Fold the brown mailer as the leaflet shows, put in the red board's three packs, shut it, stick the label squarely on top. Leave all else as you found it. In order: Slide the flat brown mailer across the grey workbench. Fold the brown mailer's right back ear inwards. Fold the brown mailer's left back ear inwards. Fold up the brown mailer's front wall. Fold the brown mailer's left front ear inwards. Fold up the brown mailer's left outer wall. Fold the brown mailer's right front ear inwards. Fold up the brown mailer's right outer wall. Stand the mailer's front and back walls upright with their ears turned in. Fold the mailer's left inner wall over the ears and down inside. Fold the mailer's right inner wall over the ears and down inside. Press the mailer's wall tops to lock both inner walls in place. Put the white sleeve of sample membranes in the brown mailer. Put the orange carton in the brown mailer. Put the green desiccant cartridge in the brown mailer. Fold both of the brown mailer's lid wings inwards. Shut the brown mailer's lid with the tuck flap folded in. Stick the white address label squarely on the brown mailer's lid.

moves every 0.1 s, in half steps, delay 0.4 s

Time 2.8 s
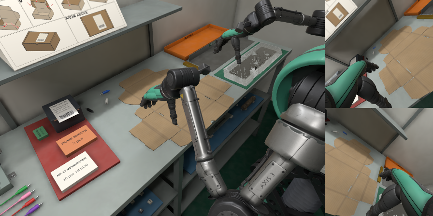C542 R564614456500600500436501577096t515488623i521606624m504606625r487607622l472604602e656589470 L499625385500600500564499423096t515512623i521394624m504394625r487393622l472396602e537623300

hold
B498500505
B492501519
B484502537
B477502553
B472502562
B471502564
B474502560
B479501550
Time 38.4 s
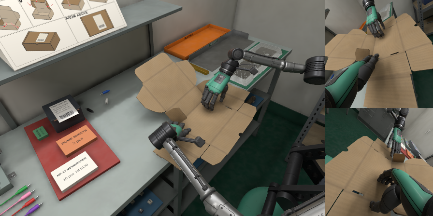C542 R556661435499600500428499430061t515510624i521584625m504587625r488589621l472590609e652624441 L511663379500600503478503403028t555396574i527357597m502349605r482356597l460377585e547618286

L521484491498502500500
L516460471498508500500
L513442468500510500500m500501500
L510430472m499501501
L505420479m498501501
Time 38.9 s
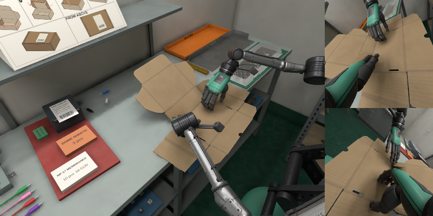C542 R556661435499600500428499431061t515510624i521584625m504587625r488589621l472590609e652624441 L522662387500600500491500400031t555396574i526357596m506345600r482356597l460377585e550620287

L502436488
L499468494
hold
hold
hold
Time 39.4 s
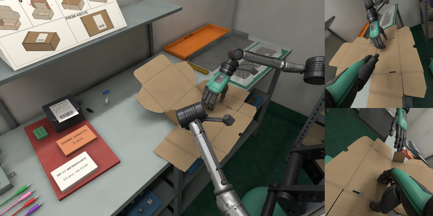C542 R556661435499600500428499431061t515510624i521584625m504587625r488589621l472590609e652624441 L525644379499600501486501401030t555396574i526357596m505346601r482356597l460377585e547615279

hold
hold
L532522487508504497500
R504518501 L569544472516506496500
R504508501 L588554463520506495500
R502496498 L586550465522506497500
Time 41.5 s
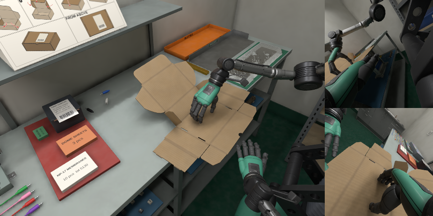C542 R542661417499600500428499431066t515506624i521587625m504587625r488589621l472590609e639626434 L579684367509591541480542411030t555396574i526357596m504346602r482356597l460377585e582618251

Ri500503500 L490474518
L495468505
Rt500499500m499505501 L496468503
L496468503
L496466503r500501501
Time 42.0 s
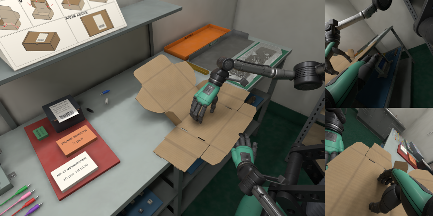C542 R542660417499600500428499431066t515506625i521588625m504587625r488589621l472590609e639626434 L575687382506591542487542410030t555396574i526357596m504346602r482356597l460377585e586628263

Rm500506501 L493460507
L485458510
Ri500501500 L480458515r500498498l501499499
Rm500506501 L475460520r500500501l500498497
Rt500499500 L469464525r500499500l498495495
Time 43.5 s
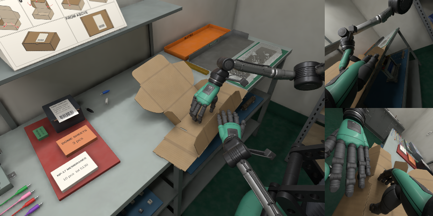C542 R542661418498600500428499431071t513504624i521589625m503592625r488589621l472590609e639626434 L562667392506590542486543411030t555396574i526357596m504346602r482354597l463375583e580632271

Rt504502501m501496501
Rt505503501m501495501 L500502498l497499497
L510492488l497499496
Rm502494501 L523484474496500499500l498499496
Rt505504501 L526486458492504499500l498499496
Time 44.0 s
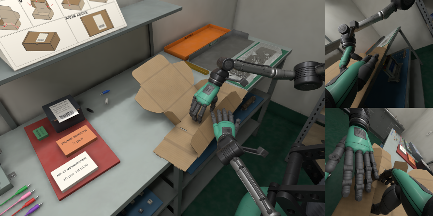C542 R542661418498600500428498431071t514504624i521588625m504591625r488589621l472590609e639626434 L559668395506590543486543411030t555396574i526357596m504346602r483355597l458373580e578632275

Rm501493501 L520492446488508500500l499499496
L511498434486512500500l499499496
Rt505505500m501493500 L499502425484514502500l500499496
Rt506505500 L482506418484518502500l500499497
Rm501492500 L463508412484522502500l500500498e464444451
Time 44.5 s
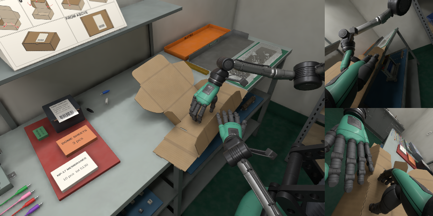C542 R541660418498600500428499431071t514504624i521588625m504591626r488589621l472590609e639626434 L563665388506592540484540410030t555396574i526357596m504346602r482355597l457373579e579630269

Rt506505500 L452510408484524502500l499501499
L447510411484524500500l499501500
Rm500493500 L436514420484522500500l499502501
L423518430484518502500l498502501
L427518444486514502500l496503502
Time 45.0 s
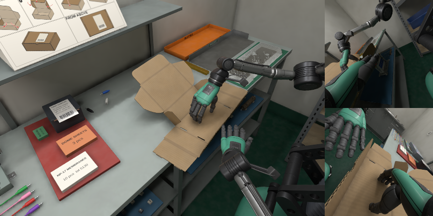C542 R542661418498600500428499431069t515505624i521588625m505589625r488589621l472590609e639626434 L560665367507596528468529410030t555396574i526357596m504346602r482355597l459371576e572618255

Rt503503501 L459508472l499502502
Rt502502501m500496501 L487502492l501502502
Rm500497501
R500500502500500500500t501501500i501500500m500498500 L500500502500500500500l501500499
Rt500501500m500499501
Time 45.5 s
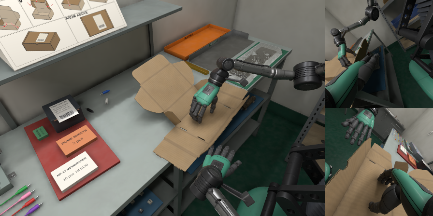C542 R542661417499600500428499430065t517507624i521588625m505586625r488589621l472590609e639626434 L544668349508598517452519415030t555396574i526357596m504346602r482355597l458373580e565608251

Rt499499500 Ll500499498
Rt497498500m500503500 Ll500499498
Ri499500500m499504500
Rt498498500m499504500
R502508502m500504500 L486502488498504500500l499498498
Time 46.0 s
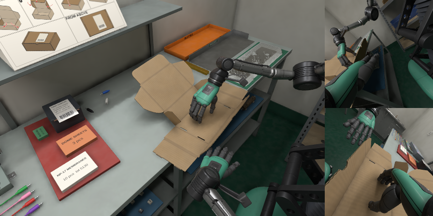C542 R541660417499600500428499430063t518508625i522588625m505584625r488589621l472590609e639626434 L543668349509598517451519415030t555396574i526357596m504346602r482355597l460377585e564608251

R506518501500502498500m500503500 L466504473494508501500l499498497
R506522501m500503500 L464504473494508501500
R506522501499500496500 L482504486l501500500
Rt501498499 Ll500501501
Ri501500500 Ll500501501
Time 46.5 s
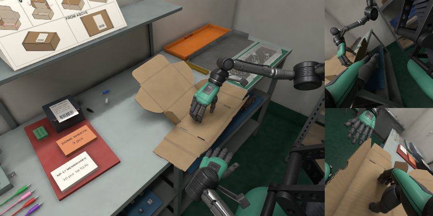C542 R542660418499600500428499431067t515506625i521588625m504588625r488589621l472590609e639626434 L542668347509598515450518415030t555396574i526357596m504346602r482355597l460377585e564608251

hold
Rt501497500 L498500500
hold
Rt501497501 L498500500
hold
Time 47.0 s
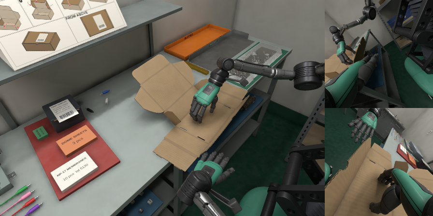C542 R542661418499600500427499431067t514507624i521588625m504589625r488589621l472590609e639626434 L538668344509599513447516416030t555396574i526357596m504346602r482355597l460377585e563607251

Rm501502502
Ri501500501
Rt502496501
Rt502496500 L495500505
L481502521
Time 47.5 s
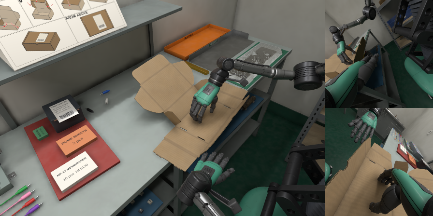C542 R542661417499600500427499431067t514507624i521588625m504588625r488589621l472590609e639626434 L538668344509599513447516416030t555396574i526357596m504346602r482355597l460377585e563607251

L465504537
L454504543500502500500
L451504539500504500500
Ri500500499 L453502539500506500500
L455500541498506502500
L462494546498508502500
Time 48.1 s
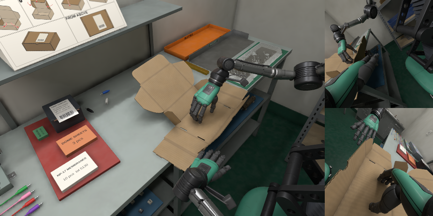C542 R542660418499600500427499431068t515505625i521588626m504588625r488589621l472590609e639626434 L535669348509599513447516417030t555396574i526357596m504346602r482355597l460377585e561611256

L469490553498510502500
L480486557496512503500
L491484560495512505500
L502484556493514507500
L511486551491514507500m498498498
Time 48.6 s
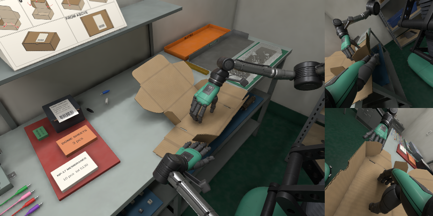C542 R542660417499600500427499431068t515505624i521588625m504588625r488589621l472590609e639626434 L523669358509599512442515420030t555396574i526357596m504346602r483356598l460377585e553617271

Rt501498500 L517490544491512507500
L519494536493512507500i500501501
L520496527493512507500i501501501m501501500
L515492522493506507500i501501501
Rm500503501 L502476512497494505500i501500501m501500500
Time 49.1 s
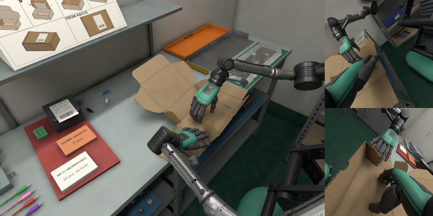C542 R542660417499600500427499431068t515505624i521588625m504588625r488589621l472590609e639626434 L521665372506600506432508427029t555396574i526357597m504347602r482355597l460377585e547617286

L486458502500484500500
L477442495500484500500i501499499
L477430493500488500500i501498498
L477422493
L480430491i500499499
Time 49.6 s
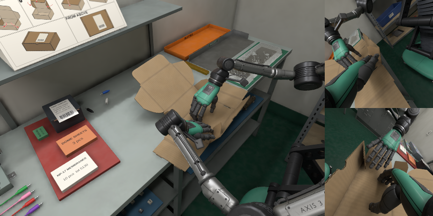C542 R542660418499600500427499431068t515505624i521588625m504588625r488589621l472590609e639626434 L525662378500600500428500431029t555396574i526358598m504346601r482355597l460377585e545617292

L487456494
Rm501502501 L494486499
hold
hold
hold
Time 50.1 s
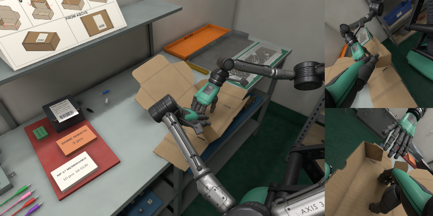C542 R542661418499600500428499431068t515505624i521588625m504588625r488589621l472590609e639626434 L520644376500600500434500425030t555396574i527356597m504346602r482355597l460377585e541612290

hold
Rm501502502 L500502502
hold
L499502504
Rt500498499
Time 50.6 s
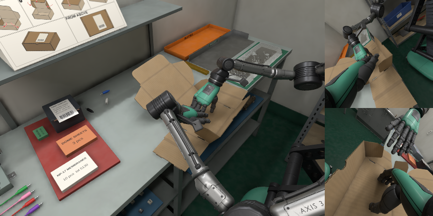C542 R542661418499600500427499431068t515505624i521588625m504588625r488589621l472590609e639626434 L519642376500600500434500425030t555396574i527356597m504346602r482355597l460377585e540611290

hold
hold
L502506475504492497500
Rt500499501 L509512436511480492500
Rt500499501 L513518411515470490500
L516520405517468489500
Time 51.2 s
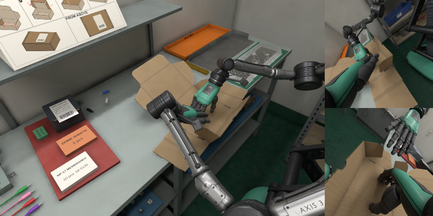C542 R542661418498600500427499431069t515505624i521588625m504588625r488589621l472590609e640626434 L519642377500600500434500425030t555396574i527356597m504346602r482355597l460377585e540611291

Rm500502501 L522526414517468491500
L525534424517468491500
L533546437515468492500e575468406
Rt501499500 L541560450515468494500
L549574461517470493500
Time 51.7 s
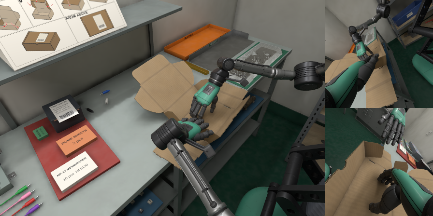C542 R542660417498600500427499431068t515505624i521588625m504588625r488589621l472590609e640626434 L522645361505599510450512414030t555396574i527356597m504346602r482355597l460377585e550612268

L554584468517468493500
L553590474516468496500
L548594483514470498500
Rm501502502 L535592493512476498500
L519588505508482499500
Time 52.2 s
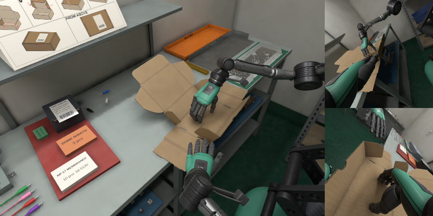C542 R542661417499600500427499431068t515505624i521588625m504588625r488589621l472590609e639626434 L532658345505596528478529407030t555396574i527356597m505346602r482355597l460377585e572607246

L499570518504488499500
Rt501499500 L478544531502492500500
L463522536
L455508539500496500500
L453500539500496500500
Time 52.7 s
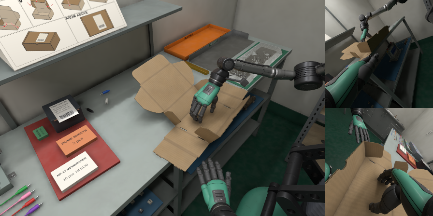C542 R542660418499600500427499431068t515505624i521588625m504588625r488589621l472590609e639626434 L542681342499591541502541409030t555396574i527356597m505346602r482355597l460377585e596617248

L453498539500496500500
L466490529
L484478512e481494497
Rt501500501 L494470503e489486483
L498468500e493486483
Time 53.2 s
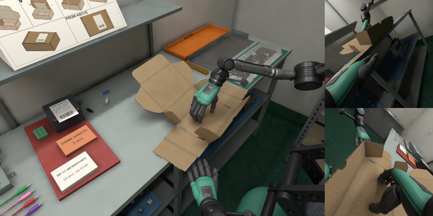C542 R542660418498600500427499431068t515505624i521588625m504588625r488589621l472590609e640626434 L533688352497591542507542410030t555396574i527356597m505346602r482355597l460377585e590625257

L498466500
Rm501502501 L496462501498502500500
L497456505494508501500
L497448507490512499500
Rt500499500 L501446506486516498500
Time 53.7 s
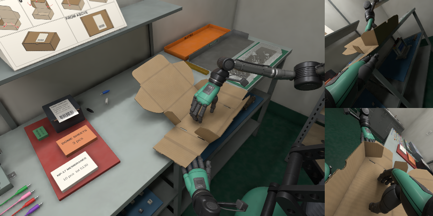C542 R542660418499600500427499431068t515506625i521588625m504588626r488589621l472590609e640626434 L529682355497591542508542410030t555396574i527356597m505347602r482355597l460377585e585624257

L505448505484520498500i500498498
L504454512484524500500i500498497
Rt500500499 L495462523488526500500
L492470531492524501500i502498497
L493478533494522501500i502496496
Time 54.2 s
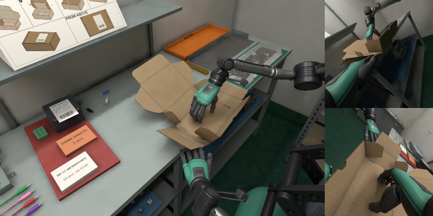C542 R542660418499600500427499431068t515506625i521588625m504588625r488589621l472590609e639626435 L528670355500594535500535406029t555396574i526359600m505346602r482355597l460377585e577618253

L497486533498520500500
Rm500502501 L501492532500518500500i501497496m500498497
L498500512500508500500i501497496
L489508483500496500500i500500499
Rt500500501 L480514458500490500500i499502502
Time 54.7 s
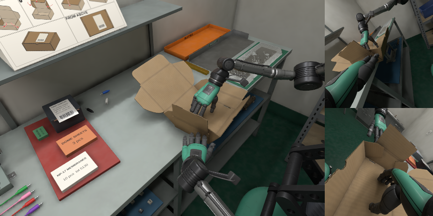C542 R542661418498600500427499431068t515505624i521588625m504588625r488589621l472590609e640626434 L528661360505597523480524405029t555396574i527358598m504348603r482355597l460377585e564616258

L474516447498490500500
Rm501501502 L467510440494490501500i500501502m501500500
R504522501 L462502435492492501500m500500501
L460482431490490501500
L459458429486486502500m500501501
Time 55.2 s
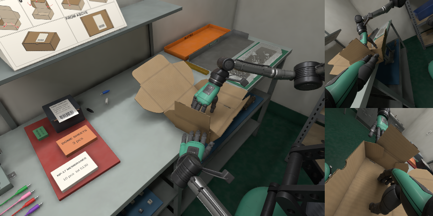C542 R542661418499600500427499431068t515505624i521588625m504589625r488589621l472590609e640626434 L526662360506597523476524406030t555396574i527356595m504346601r482355597l460377585e563616259

L462434437484484502500
L469418452482482501500
L476406475480478499500
L486398500480476499500e469428484
L493422509484480500500
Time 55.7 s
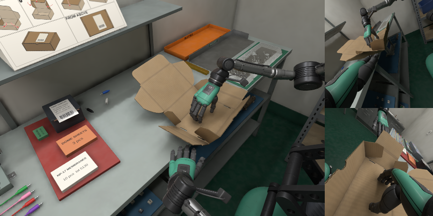C542 R542660418499600500427499431068t515505625i521588625m504588625r488589621l472590609e639626434 L517659341502599517486517402030t555396574i527357597m504346602r482355597l460377585e564606250

Rt500501500 L497464507
hold
hold
hold
Lt505503501i499502502
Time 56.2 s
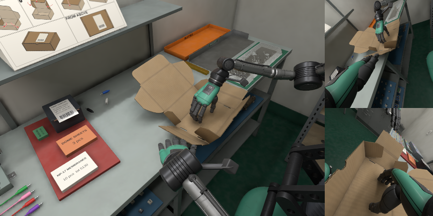C542 R542660418499600500427499431068t515505625i521588625m504588625r488589621l472590609e639626434 L512636335500600501504501400030t555396574i527357597m504347602r482355597l460377585e559589244

Lt520521513i498511511m500507507r501503503l500500501
Lt520550531i496523520m500522517r502512511l502503505
Lt495576544i496531522m500537520r504525519l506510511
Lt452588536i497522514m499530513r504530518l509512512
Lt447565518i498515507m499520506l508511510
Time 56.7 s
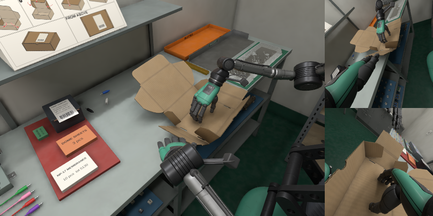C542 R542660418499600500427499431068t515505624i521588625m504588625r488589621l472590609e639626435 L511635335500600500505500400031t559398575i526358599m504347602r482355598l460377585e559589244

Lt459537502m500512502r502513505
Lt483516497m500507501l503506504
Rm500501501 Lt491502499i500501500m500504500r500504501
R504518501 L494496513500506500500t496493500i500505500m500507500r500507500l501504502e482476505
R504512501 L487490522500514500500t498487501i500510500m500512500r500512500l500506503e466462513
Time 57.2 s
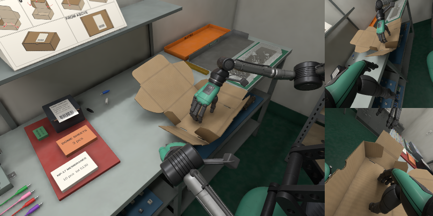C542 R542660418499600500427499431068t515505624i521588625m504588625r488589621l472590609e639626435 L511635335500600500505500400096t528503626i521394624m504388625r487389620l470392599e559589244

R504506501 L480486527500518500500t500488500m500513500r500513500l500509504e463488524
R504494501 L478484529500520500500i500505498m500511500r500511500e469538539
R509464507 L476478540500526500500t500498498i500501499m500506500r500506500l500503501
R514426516t500499500 L473472552500534500500t499503499m500501500r500503500
R524404525500498500500m500499499 L472470561500538500500t500496500i500507500m500504500
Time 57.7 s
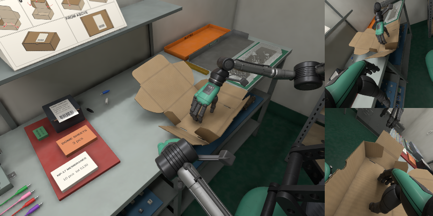C542 R542660418499600500427499431068t515506625i521588625m504589625r488589621l472590609e639626434 L510633338500600500499500400082t515502625i521407627m504403625r488403621l472405607e555585245

R533402532500496500500 L473470567500538500500t500498500i500502500m500501500
R554418541498496500500 L485472579500536500500t500496500i500502500m500502500
R578440547496498503500 L503476591500532502500t500500499i500499500m500499500
R594460551494498503500 L526486595500522502500
R601472552494498503500 L546498594t500501500
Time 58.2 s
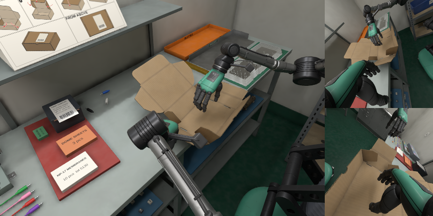C542 R546645421500600500428500430068t515506625i521588625m504589626r488589621l472590609e640623439 L503627350500600500470500404068t515495625i521413625m504412625r488411621l473412610e544598263

R603478554494498503500e593490513 L558506593502502500500
R603478552494498503500e594488506 L562506590
R601476552e591484501 L562508590
R596478551496500503500e582482496 L562510590
R566486535 L562508592
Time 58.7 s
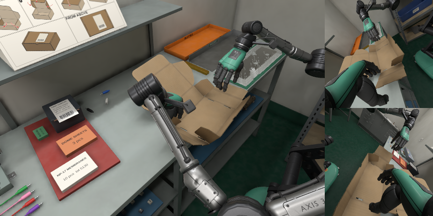C542 R568632434496600497430495429068t515505625i521588625m504588625r488589621l472590609e656619446 L508624374500600499452499412068t515495624i521412625m504412625r488411621l473412610e535602287

L562510590
L559518586
L558534580
R500500500 L549560562
L538580539
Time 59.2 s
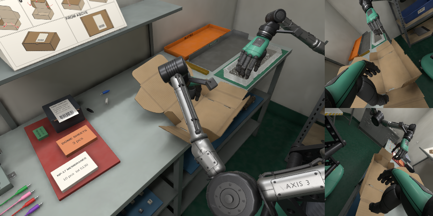C542 R589627445493600494430491429068t515505625i521588625m504588625r488589621l472590609e678616446 L525626399500600500452500413068t515495624i521412625m504412625r488411621l473412610e535606303

L520562515
L507524503
hold
hold
L500500500
